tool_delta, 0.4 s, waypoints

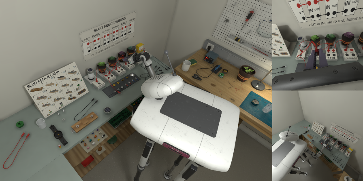R -8 1037 1242, -71 54 46, 55 0 84, 10. Base. Camera 2166, 7 76 65, 100 -9 0

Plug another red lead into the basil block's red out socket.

R478584626487500508490 B500500500
